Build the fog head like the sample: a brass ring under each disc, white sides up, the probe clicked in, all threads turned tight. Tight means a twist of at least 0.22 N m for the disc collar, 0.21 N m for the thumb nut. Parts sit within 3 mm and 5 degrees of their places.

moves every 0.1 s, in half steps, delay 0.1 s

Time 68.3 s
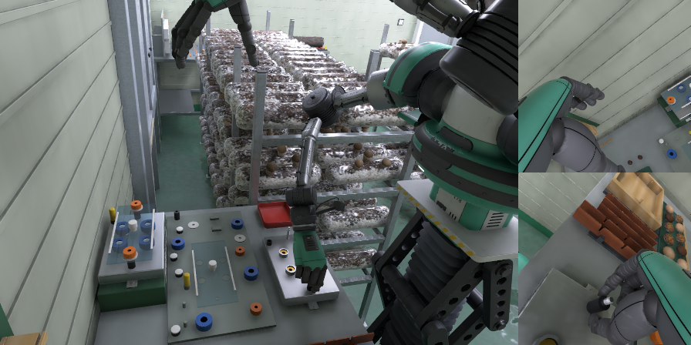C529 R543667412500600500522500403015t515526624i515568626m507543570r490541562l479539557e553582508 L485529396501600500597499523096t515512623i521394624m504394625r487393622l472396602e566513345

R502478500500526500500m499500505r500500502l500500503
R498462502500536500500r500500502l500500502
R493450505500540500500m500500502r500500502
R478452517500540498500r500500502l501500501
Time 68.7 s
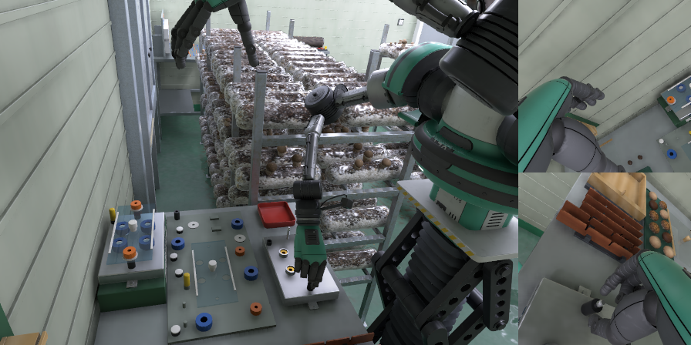C529 R543660412500600500501500400015t515526624i515569626m506543573r490541564l478539559e556581513 L485529396501600500597499523096t515512623i521394624m504394625r487393622l472396602e566513345

R453462536500542498500
R434472548500542500500
R427480553500542500500
R425486553500540500500
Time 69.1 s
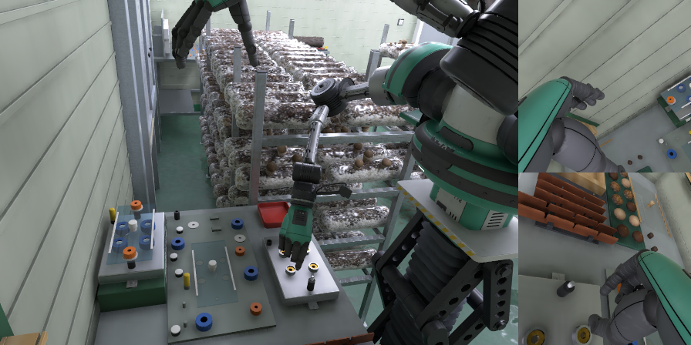C529 R531653421500600500471500404015t515526624i515569626m506543574r490541566l479539560e560576520 L485529396501600500597499523096t515512623i521394624m504394625r487393622l472396602e566513345

R425490553500540500500
R427490553500540500500
R427492553500540500500
R427492555500542500500
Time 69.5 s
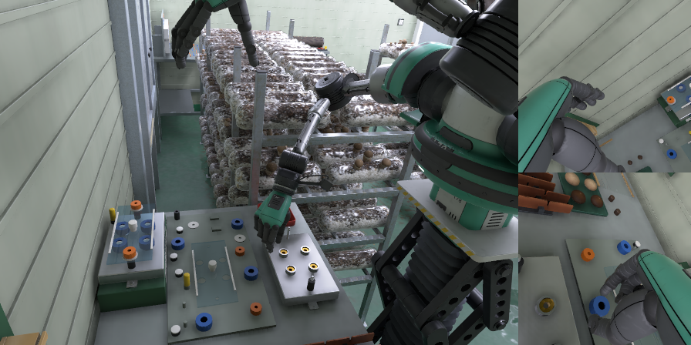C529 R513651434500600499442500419015t515526624i515569626m506543574r490541566l479539560e563572523 L485529396501600500597499523096t515512623i521394624m504394625r487393622l472396602e566513345

R427494555502542500500
R425494555502540500500
R425494553500540500500
R425494553500540500500
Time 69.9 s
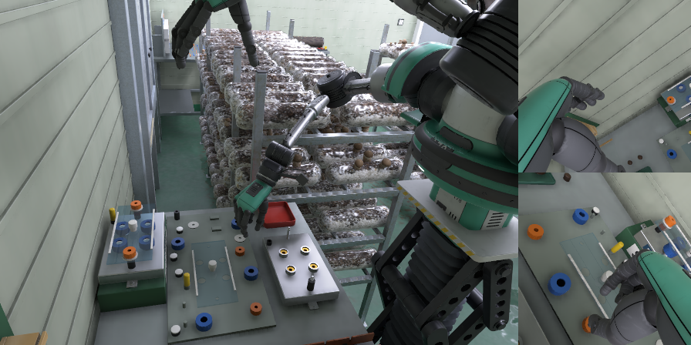C529 R500650444501600500423500437015t515526624i515569626m506543574r490541566l479539560e564571524 L485529396501600500597499523096t515512623i521394624m504394625r487393622l472396602e566513345

R427496553500540500500
R427496553500542500500e489500493
R427496553502542502500
R425496553502540502500
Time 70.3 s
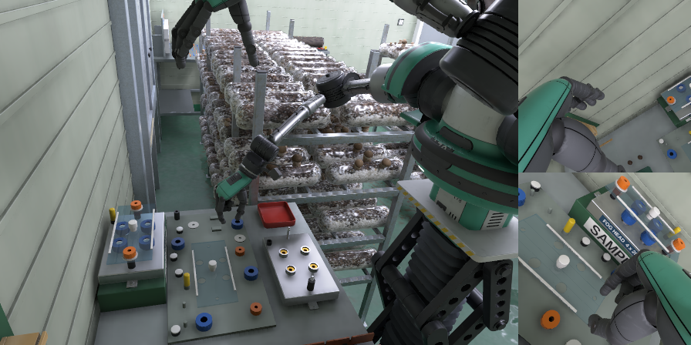C529 R484649455501600499407500463015t515526624i515569626m506543574r490541566l479539560e562572523 L485529396501600500597499523096t515512623i521394624m504394625r487393622l472396602e566513345

R425498553500540500500
R425498553500542500500
R427498553502542500500
R427498555502540500500
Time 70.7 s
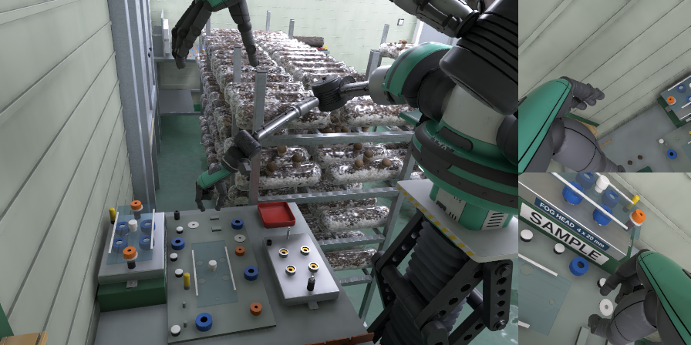C529 R469649467501600499400501491015t515526624i515569626m506543574r490541566l479539560e558575518 L485529396501600500597499523096t515512623i521394624m504394625r487393622l472396602e566513345

R425500555502540500500
R425500553500540502500
R427502553500540502500
R431502550502542500500
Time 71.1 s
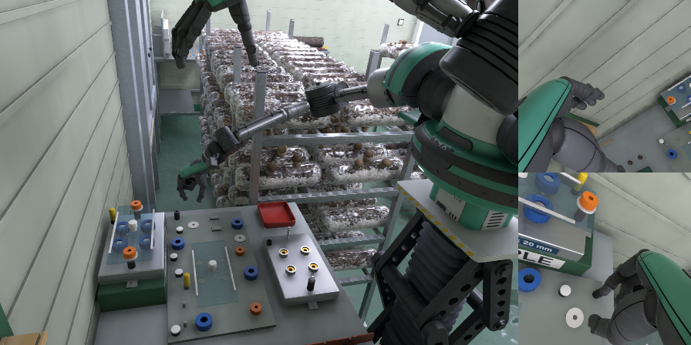C529 R453649478500600499402501520015t515526624i515569626m506543574r490541566l479539560e552578510 L485529396501600500597499523096t515512623i521394624m504394625r487393622l472396602e566513345

R440504543502542500500e459504442
R452504532502540502500
R465504524502538502500
R480504512502528500500
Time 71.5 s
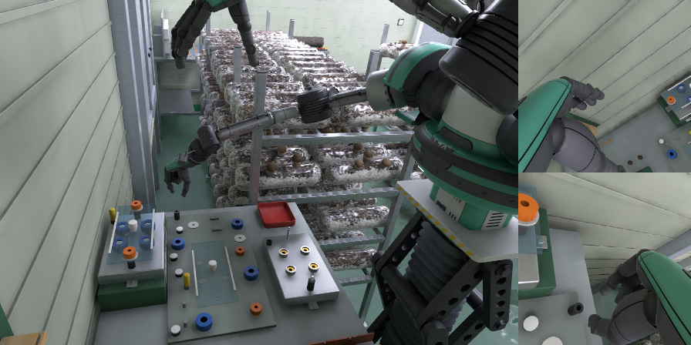C529 R443650486500600499412501548015t515526624i515569626m506543574r490541566l479539560e544579499 L485529396501600500597499523096t515512623i521394624m504394625r487393622l472396602e566513345

R493502505502514500500
hold
hold
hold
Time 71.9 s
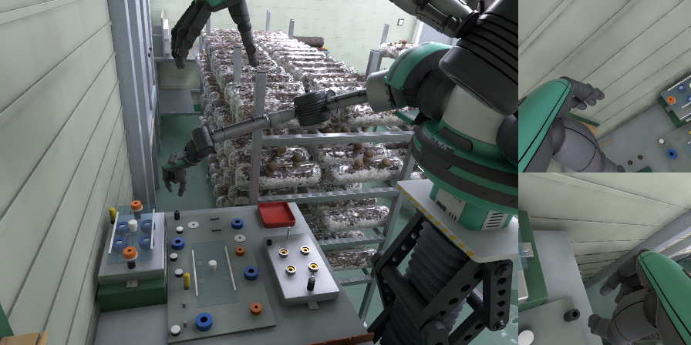C529 R442651487500600500415500553015t515526624i515569626m506543574r490541566l479539560e543579496 L485529396501600500597499523096t515512623i521394624m504394625r487393622l472396602e566513345

R500506498e502514496 L500504500
R498518498e507542491 L500520500e502514498
R500536500e510568487 L500538498e502530498
R500550500e512580485 L500550498e500542496
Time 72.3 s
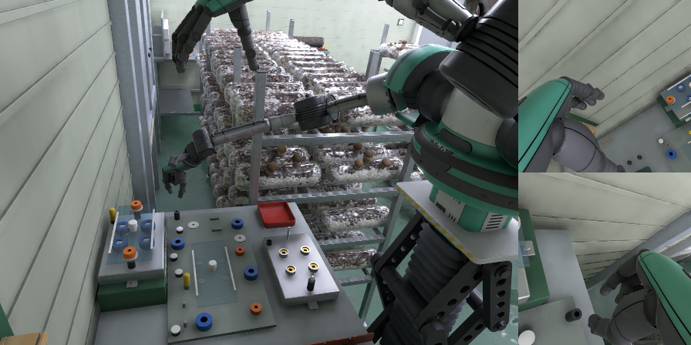C529 R442656486500600500415501553015t515526624i515569626m506543574r490541566l479539560e544586494 L485535396501600500597499523096t515512623i521394624m504394625r487393622l472396602e566516344

R500552502e510580485 L500552500e499546496
R498548500e508574485 L500548500e498544498
R500536502e509572489 L500536500e500540502
R500516500500500502500e509558491 L502518500e501526504
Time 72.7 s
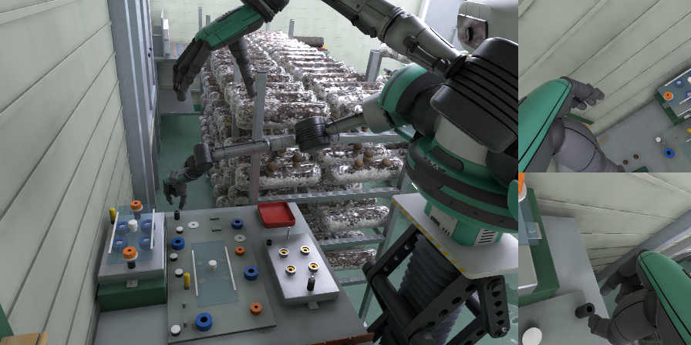C529 R442666487501600500415501553015t515526624i515569626m506543574r490541566l479539560e546602491 L485544396501600500597499523096t515512623i521394624m504394625r487393622l472396602e566525344

R500500500e507532491
Re501506494 L504494500
hold
hold
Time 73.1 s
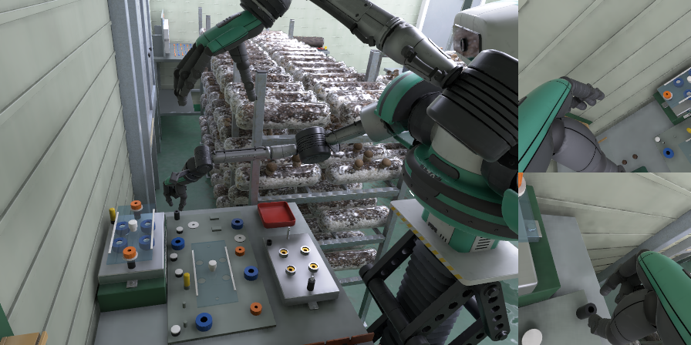C529 R442665487500600500415500553015t515526624i515569626m506543574r490541566l479539560e547606490 L486544396501600500597499523096t515512623i521394624m504394625r487393622l472396602e566526344

R500504498
R502516496
R505528493
R503532494
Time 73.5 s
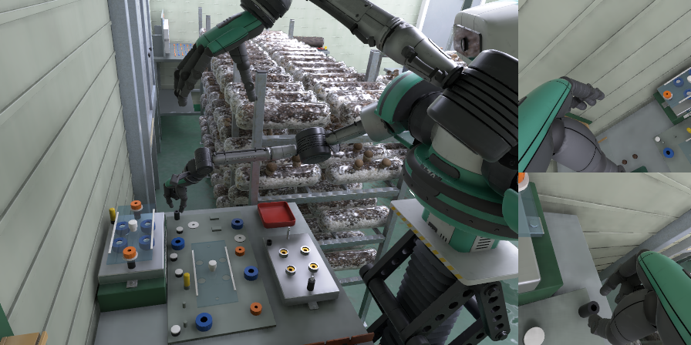C529 R443668486500600499415500553015t515526624i515569626m506543574r490541566l479539560e547607489 L485544396501600500597499523096t515512623i521394624m504394625r487393622l472396602e566526344

R502526498
R500514500 L500500500
hold
hold
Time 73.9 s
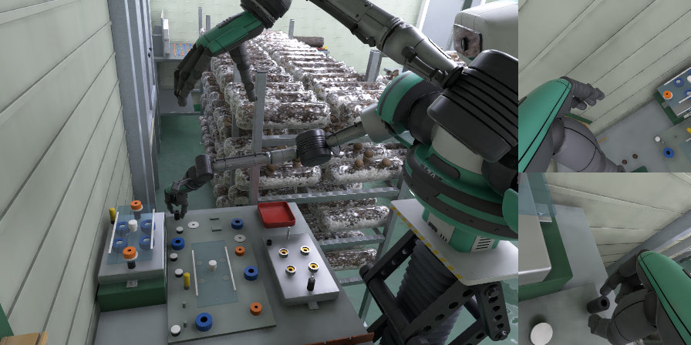C529 R443672486500600500415500553015t515526624i515569626m506543574r490541566l479539560e547607488 L485544396501600500597499523096t515512623i521394624m504394625r487393622l472396602e566526344

hold
Rt500504500i501493500
hold
Rt500504500i501493499
Rt500504500i500493499
Ri500495500
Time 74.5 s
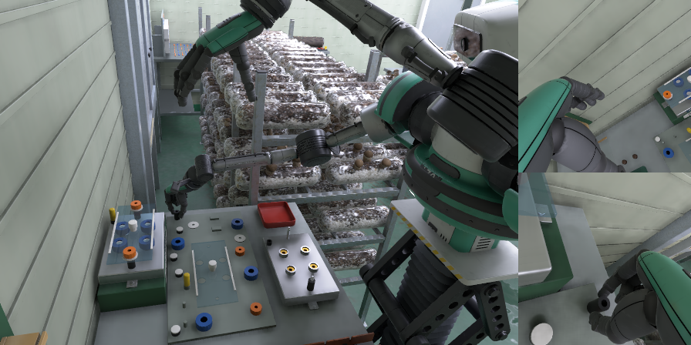C529 R443672486500600500415500553007t515530624i516560625m506543574r490541566l479539560e547607488 L485544396501600500597499523096t515512623i521394624m504394625r487393622l472396602e566526344

Rt500499500i499500500
Rt500504499i500497499m500500499l500500499
Rt500508498i501493497m500500497r500500497l500500498
Rt501511497i502490497l501500497
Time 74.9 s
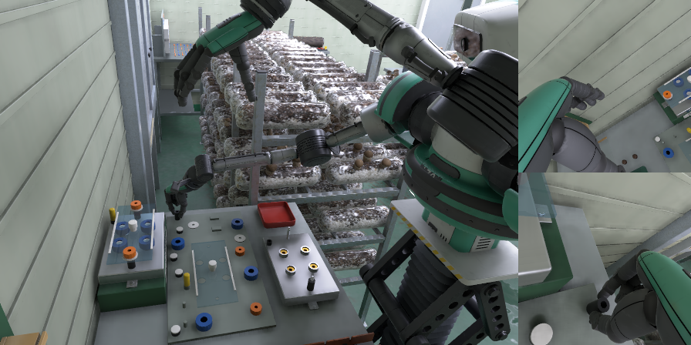C529 R443672486500600500415500553006t515530624i516559625m506544574r490541566l479539559e547607488 L485544396501600500597499523096t515512623i521394624m504394625r487393622l472396602e566526344

Rm500500497r500500497
R500496500t502512497i502490497m500500497r500500497l501500497
R500488500m500500497
R502482500m500500497r500500497l500500498
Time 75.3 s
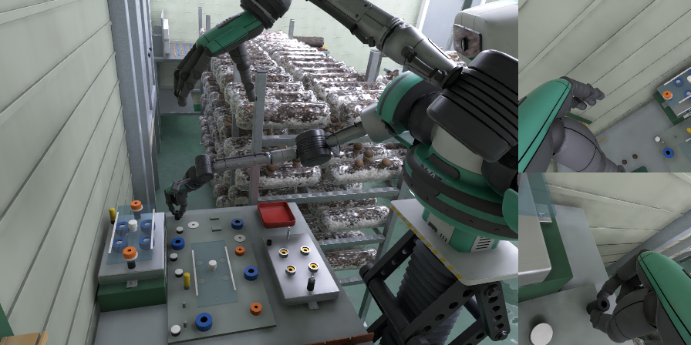C529 R443672486500600499415500553004t515532624i516559625m506544570r490540562l479539556e547607488 L485544396501600500597499523096t515512623i521394624m504394625r487393622l472396602e566526344

R502482500t501510497m500500497r500500497l500500498
R500488500
Ri501489496m500500497r500501497l500501498
R500498500
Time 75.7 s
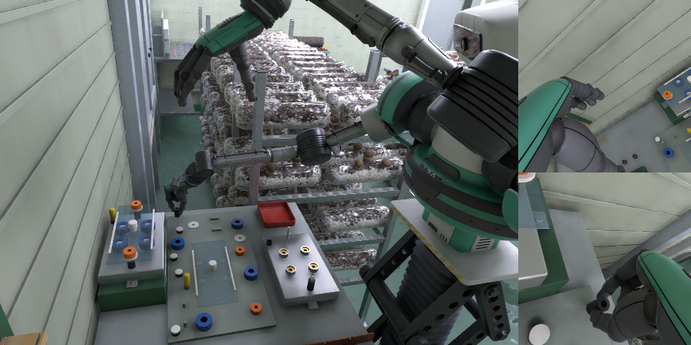C529 R443668485500600499415500553004t515532624i516559625m506544566r490540558l479539553e547607489 L485544396501600500597499523096t515512623i521394624m504394625r487393622l472396602e566526344

Rm500500497
Rt502511497m500501498r500501499l500501499
R502494502 L502494500
R500480502e503490488 L502480500e502480500
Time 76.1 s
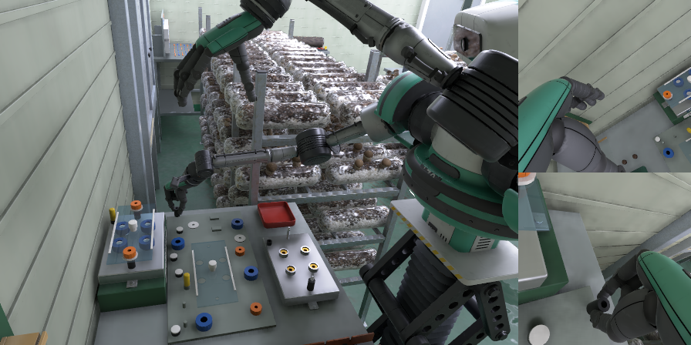C529 R443668485500600499415500553005t515532624i516558625m506545563r490542557l478541552e547607489 L485544396501600500597499523096t515512623i521394624m504394625r487393622l472396602e566526344

R500462500i502490497r499501499l500501499e505476476 L502462500e504462502
R500448498e503462474 L502448500e506448503
R502448500502502500500e504460480 L502450500e503450504
R502452500e502464480 L500452500e503454504
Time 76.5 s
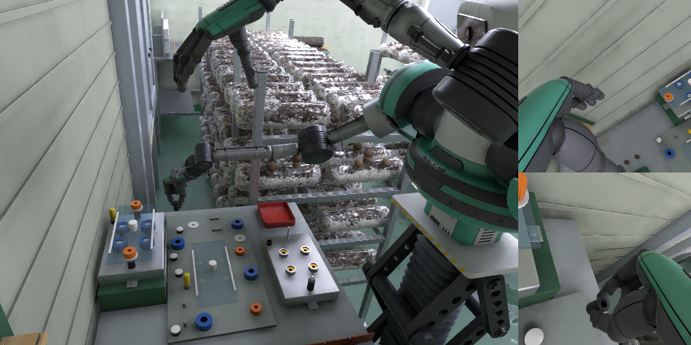C529 R443660486500600499415500553005t515532624i516559625m506545563r490542556l478542551e548601485 L486536396501600500597499523096t515512623i521394624m504394625r487393622l472396602e567517345

R500460500e502466480 L498460500e502458500
R500476500e502468480 L498476500e501464494
R500492500e502484484
Re501498492
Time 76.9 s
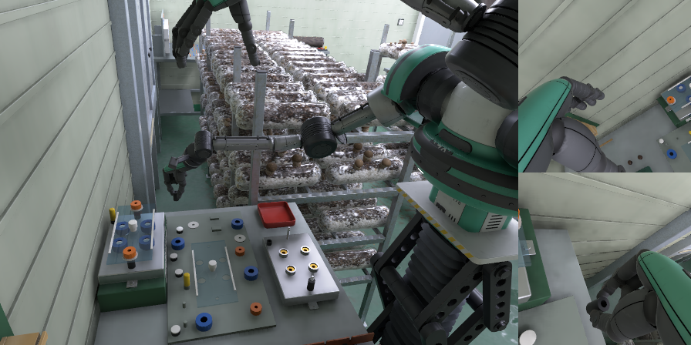C529 R443652486500600500415500553005t515532624i516559625m506545563r490542556l478542551e548595481 L485528396501600500597499523096t515512623i521394624m504394625r487393622l472396602e567510345

hold
hold
hold
R512490498500498500500
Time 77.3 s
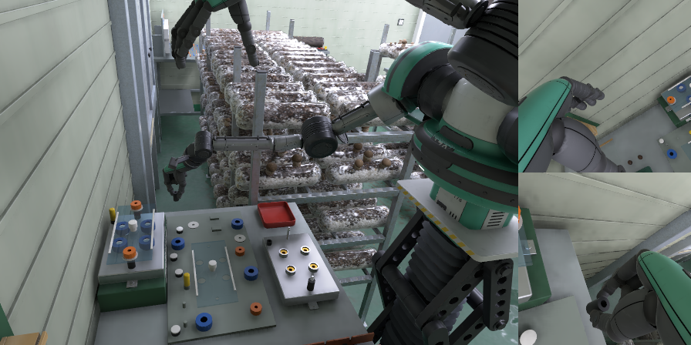C529 R443653486500600500415500553005t515532624i516559625m506545563r490542556l478542551e548595481 L485529396501600500597499523096t515512623i521394624m504394625r487393622l472396602e567510345

R527486493
R546486488500496500500
R565490482500494500500
R586490476500492500500
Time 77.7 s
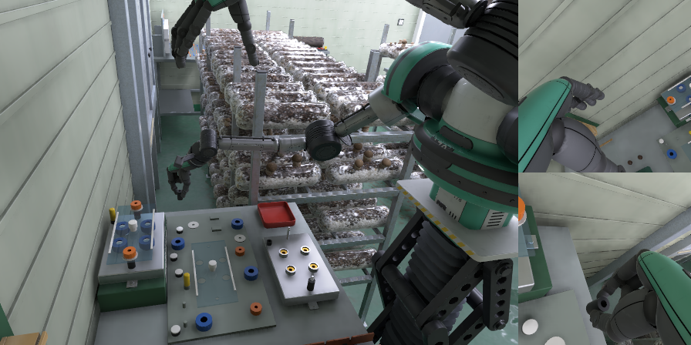C529 R449651484500600500414500552005t515532624i516559625m506545563r490542556l478542551e557602486 L485529396501600500597499523096t515512623i521394624m504394625r487393622l472396602e567510345

R600492472500492500500
R608494471500490498500
R610496472498490498500
R611498470498490498500 L500498498
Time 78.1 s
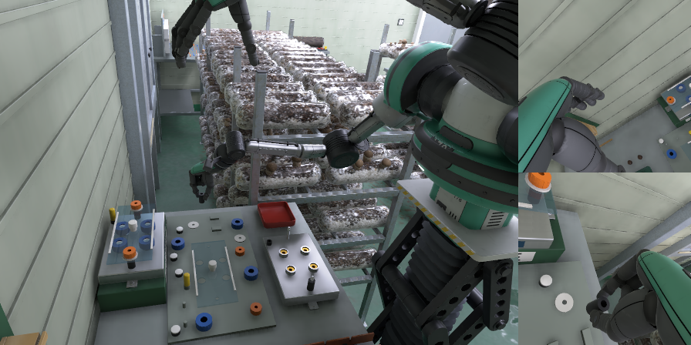C529 R473649477499600500411499545005t515532624i516559625m506545563r490542556l478542551e575611494 L485529396501600500597499523096t515512623i521394624m504394625r487393622l472396602e567510345

R611500470500490498500
R611500470500490498500
R611500470500490498500
R611502470500492498500e585494529
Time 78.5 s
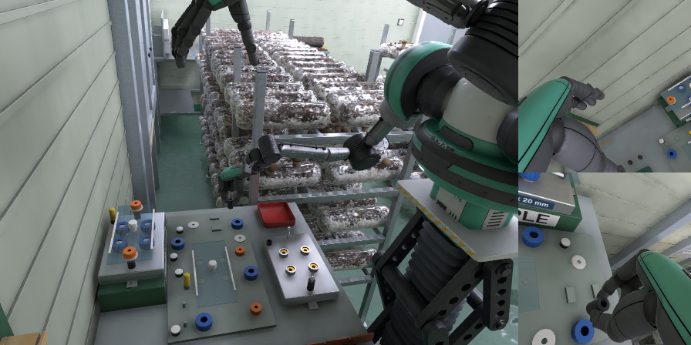C529 R493649472499600500408499540005t515532624i516559625m506545563r490542556l478542551e594613500 L485529396501600500597499523096t515512623i521394624m504394625r487393622l472396602e567510345

R611504470500492498500
R611504470500490498500
R606506471498490498500
R594506473498492500500
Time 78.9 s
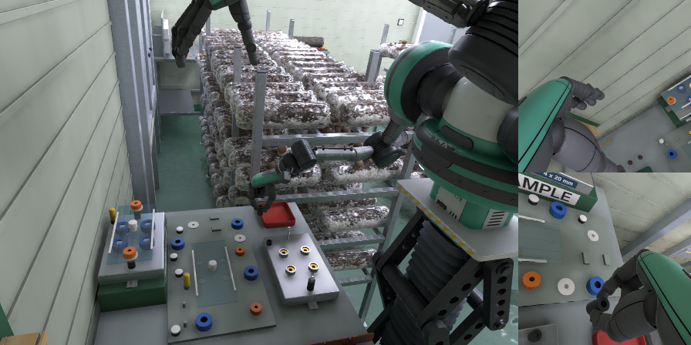C529 R516649465499600501406499534005t515532624i516559625m506545563r490542556l478542551e612610505 L485529396501600500597499523096t515512623i521394624m504394625r487393622l472396602e567510345

R579508478500494500500
R561510483500494498500
R542510489e527486511
R521508495
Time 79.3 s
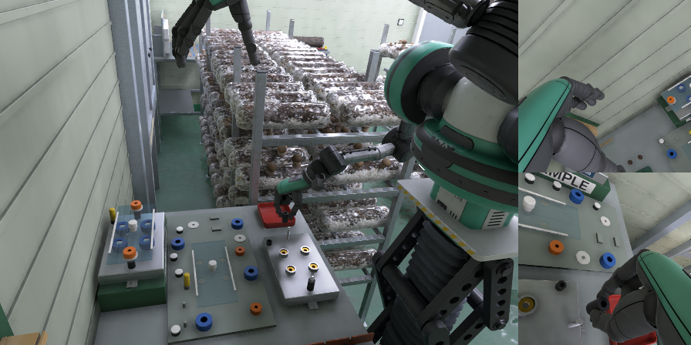C529 R531651461500600500404500529005t515532624i516559625m506545563r490542556l478542551e623606507 L486529396501600500597499523096t515512623i521394624m504394625r487393622l472396602e567510345

hold
hold
hold
hold
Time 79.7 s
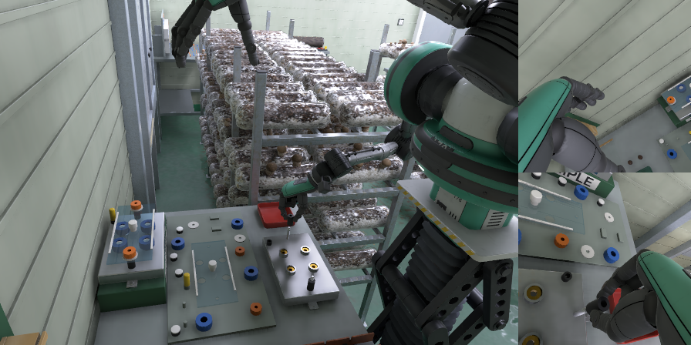C529 R532652461500600500404500529005t515532624i516559625m506545563r490542556l478542551e623606508 L485529396501600500597499523096t515512623i521394624m504394625r487393622l472396602e567510345

R500504500
R500508500
R498510500
R498510500t503510497i501489496r500501500
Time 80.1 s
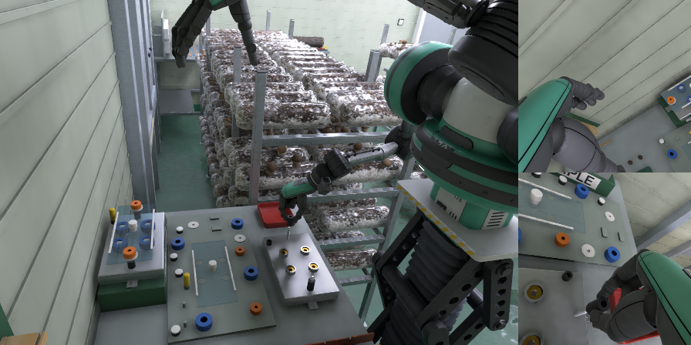C529 R532653461500600500404500529005t515532624i516559625m506545563r490542556l478542551e623606507 L485529396501600500597499523096t515512623i521394624m504394625r487393622l472396602e567510345

R500508500
R500506500
R500506500
R500506500
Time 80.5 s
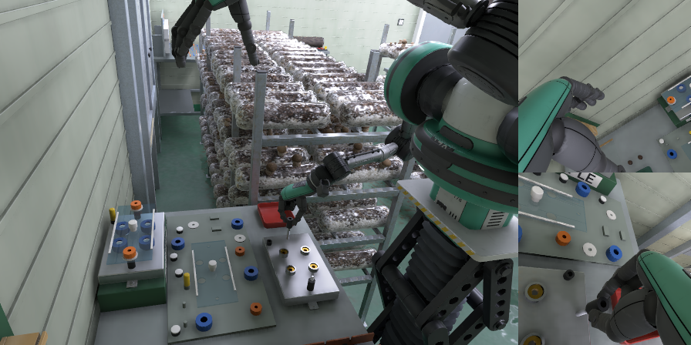C529 R532655461500600500404500529005t517531624i516558625m506545563r490543556l478542551e623606507 L485529396501600500597499523096t515512623i521394624m504394625r487393622l472396602e567510345

R500508500
R500510500t500511497
R500510500
R500510500
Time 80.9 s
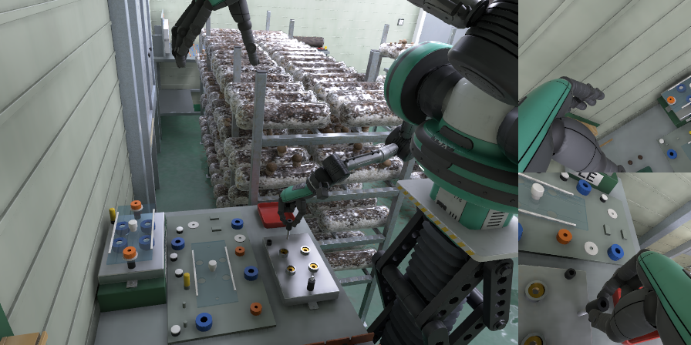C529 R532657461500600500404500529005t516532624i516558625m506545563r490543556l478542551e623606507 L485529396501600500597499523096t515512623i521394624m504394625r487393622l472396602e567510345

R502510500
R500510498
R500510498
R500510500
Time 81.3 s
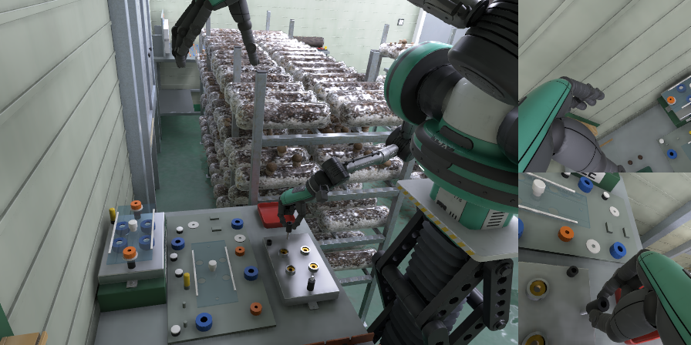C529 R532660460500600500404500529005t516532624i516558625m506545563r490543556l478542551e623607506 L485529396501600500597499523096t515512623i521394624m504394625r487393622l472396602e567510345

R500510500
R500510500
R500510500
R500510500
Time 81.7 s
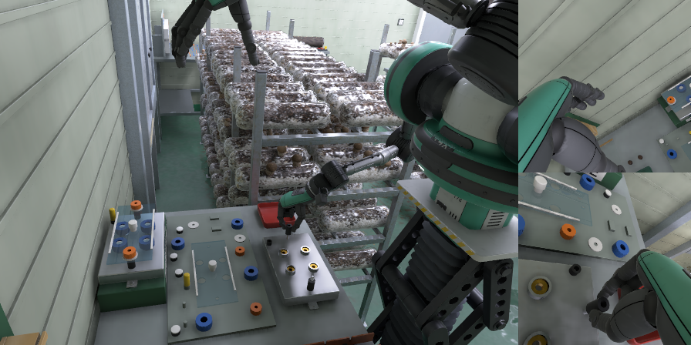C529 R532662461500600500404500529005t516532624i516558625m506545563r490543556l478542551e624607506 L485529396501600500597499523096t515512623i521394624m504394625r487393622l472396602e567510345

R500510500
R500510500
R500510500
R500510500
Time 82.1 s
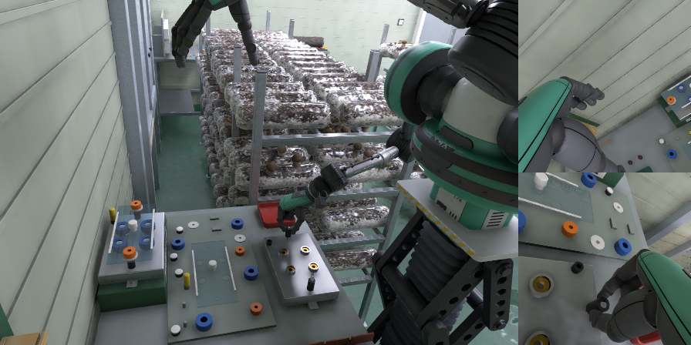C529 R532664461500600500404500529005t516532624i516558625m506545563r490543556l478542551e624607505 L485529396501600500597499523096t515512623i521394624m504394625r487393622l472396602e567510345

R500510500
R500510500
R500508500t500511497
R500504500
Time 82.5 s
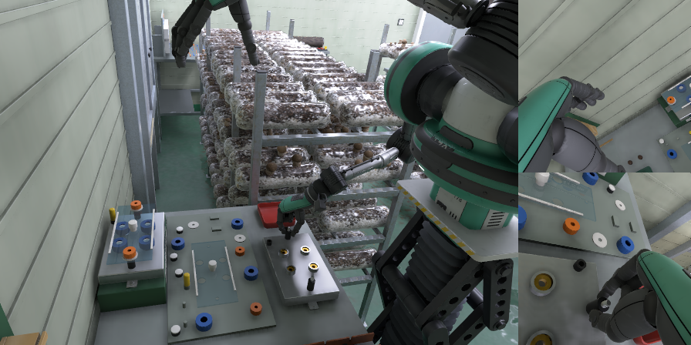C529 R532666461500600500404500529005t516531624i516558625m506545563r490543556l478542551e624607505 L485529396501600500597499523096t515512623i521394624m504394625r487393622l472396602e567510345

R500504500
R500504500
R500506500
R500506500
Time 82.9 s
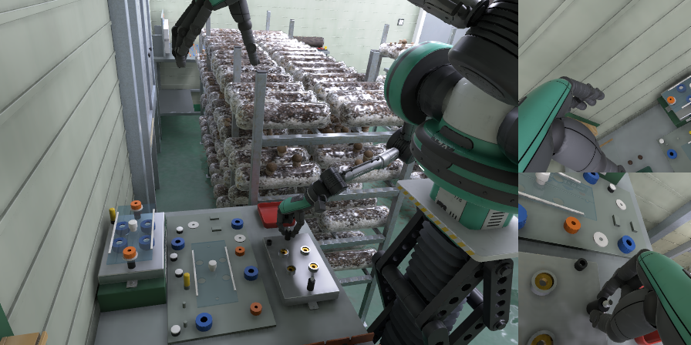C529 R532667461500600500404500529005t515531624i516558625m506545563r490543556l478542551e624607505 L486529396501600500597499523096t515512623i521394624m504394625r487393622l472396602e567510345

R500506500
R500500500
hold
hold
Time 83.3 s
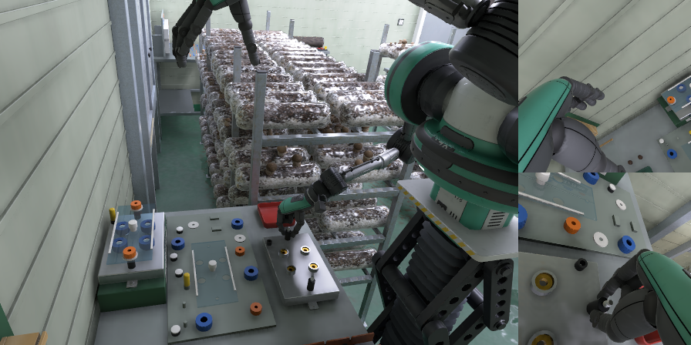C529 R532667460500600500404500529005t515531624i516558625m506545563r490543556l478542551e624607505 L485529396501600500597499523096t515512623i521394624m504394625r487393622l472396602e567510345

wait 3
Rt500505499i501495499
Rt500499500i500499500
Ri500501500
Rt500499500i500502500
Rt500498500i500502500
Rt500497500i499503500
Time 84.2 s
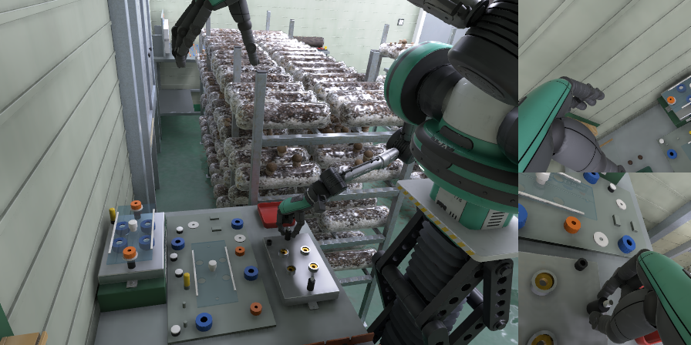C529 R532667461500600500404500529009t515529624i516561625m506545563r490543556l478542551e624607505 L485529396501600500597499523096t515512623i521394624m504394625r487393622l472396602e567510345

R500498500t500495500i499506500m500498503r500498503l500499503
Rt500498500m500498505r500497504
Ri500504500m500499508r500498507l501498506
Ri500502500l501499504
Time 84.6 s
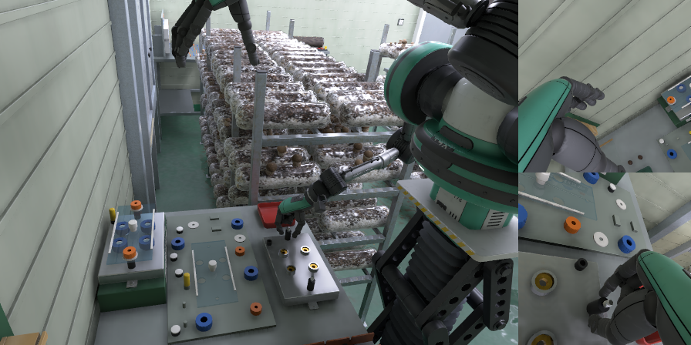C529 R532667461500600500404500529014t515526624i515566625m506543568r490540560l478540554e624607505 L485529396501600500597499523096t515512623i521394624m504394625r487393622l472396602e567510345

R500490500m500500504r500499503l500500503
R502476500m500500502r500500502l500500502
R502454500m500500502r500500502
R500434500r500500502
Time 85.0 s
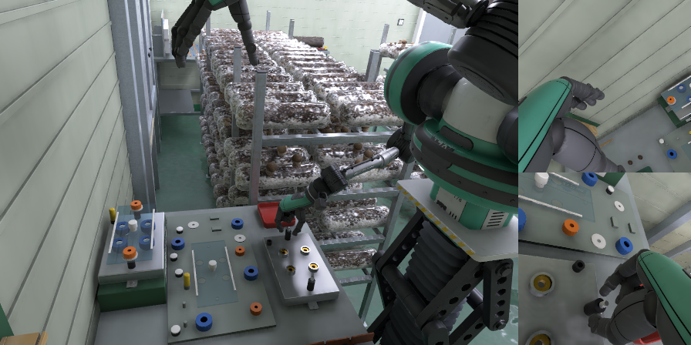C529 R532660461500600500404500529014t515526624i515567625m507543573r490540565l478540558e624607505 L485529396501600500597499523096t515512623i521394624m504394625r487393622l472396602e567510345

R479430489500502500500m500501502r500500502l501500501
R443442473
R413456457500504500500
R398468449500506500500l500499501e389546438
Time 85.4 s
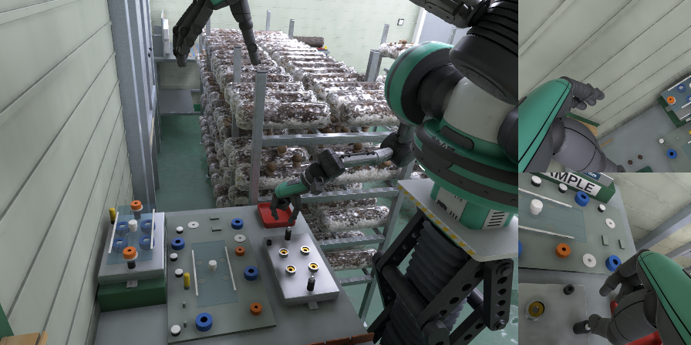C529 R522650456500600500405500531015t515526624i515567625m507544574r490540566l479540559e613613500 L486529396501600500597499523096t515512623i521394624m504394625r487393622l472396602e567510345

R396474447500508500500e385534433
R396476449500508500500
R398476449500512500500
R398476449500514502500
